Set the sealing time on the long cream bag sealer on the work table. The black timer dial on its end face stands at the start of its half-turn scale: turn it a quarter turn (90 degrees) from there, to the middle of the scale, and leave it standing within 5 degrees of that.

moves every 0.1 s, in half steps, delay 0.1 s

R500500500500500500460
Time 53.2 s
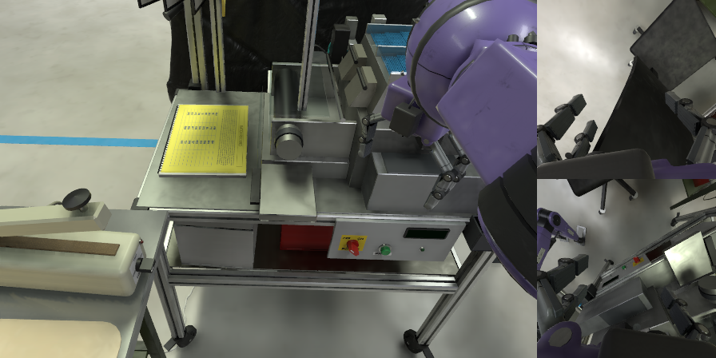C544 R557605368500600500430500571128e545536285 L583601176500600500430500571128e657553138

R493502497500502500460
R481504494500506503460
R465506488497508507500
R448508482497512510460
R432510477495518511465
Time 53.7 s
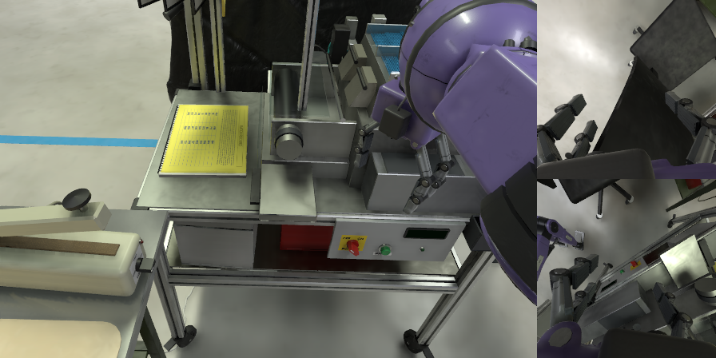C544 R552606366497600499433499575094e545536283 L583601176500600500430500571128e657553138

R419512472495520513500
R409514468495522513500
R405514469496524515500
R405514469494524516500
R405514469494524516500
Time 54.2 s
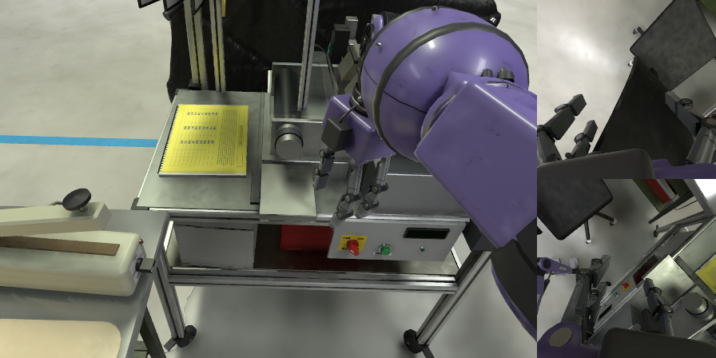C544 R528609358484599496451495587070e545537278 L583601177500600500430500571128e657553138

R405516469494524516500
R404516468494524516500e502502482
R404514468494524516500
R407514468495524518500
R408514470495524518500
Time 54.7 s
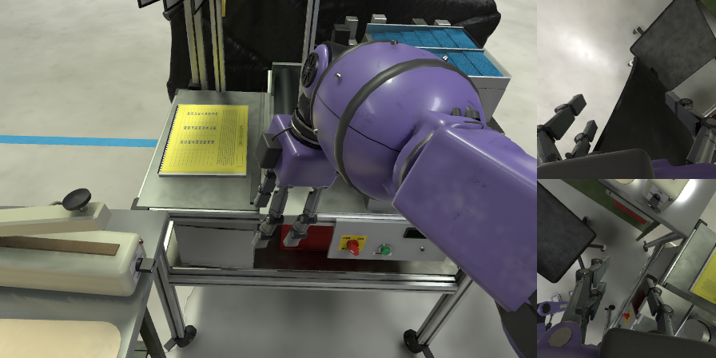C544 R502613349470595496473495596070e545539273 L583601177500600500430500571128e657553138

R405514469494524516500
R403514470494526516500e496516488
R405514469494526516500e496516491
R409518471496524515500e494522492
R411522475497522517500
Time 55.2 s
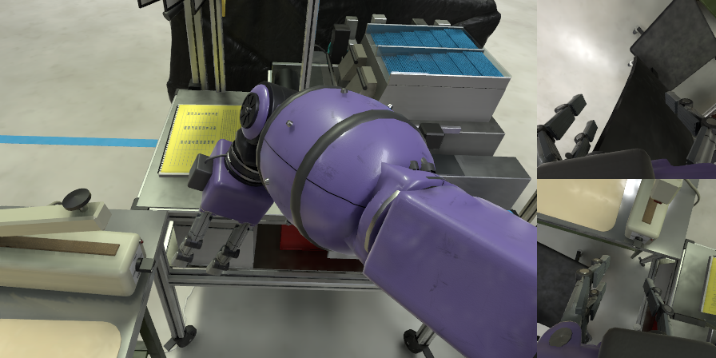C544 R473618340455589501499499600070e543546269 L583601177500600500430500571128e657553138

R423528481498516514500
R443536489
R463536499
R478530503
R490518502
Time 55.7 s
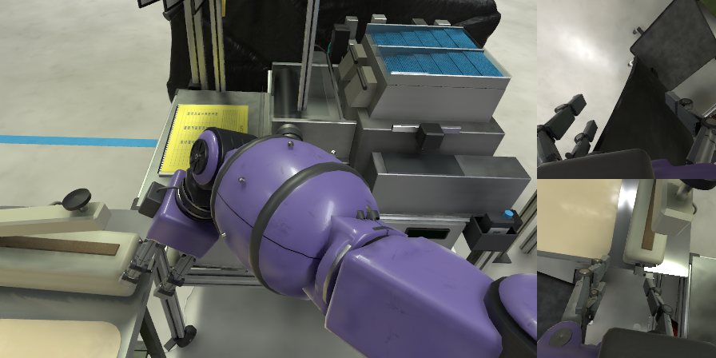C544 R459626337450587503506500600070e541553270 L583601177500600500430500571128e657553138

R496506501
hold
hold
R496508505
R491516509
R489522508e496510515
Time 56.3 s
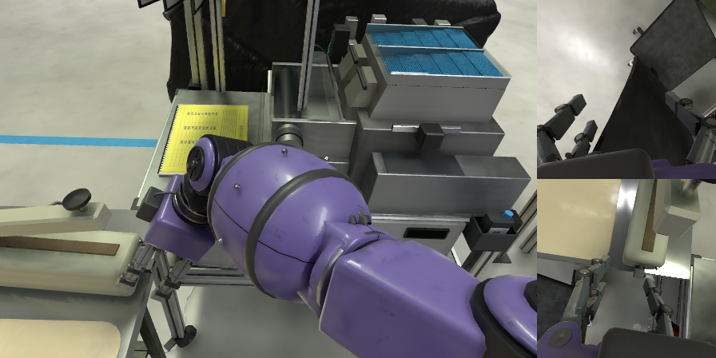C544 R458628338450586503506500600070e540556271 L583601177500600500430500571128e657553138

R488522504
R488520501
R490518500
R494518499
R498516501
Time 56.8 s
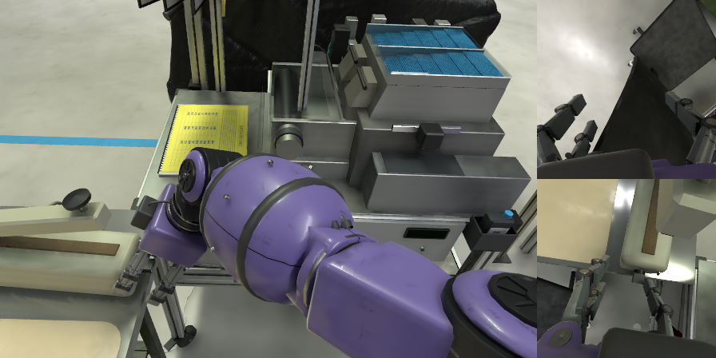C544 R455634339450586503506500600070e539560274 L583601176500600500430500571128e657553138

R500514500
R500518497499500498500
R498518497
R498516497
R498514494
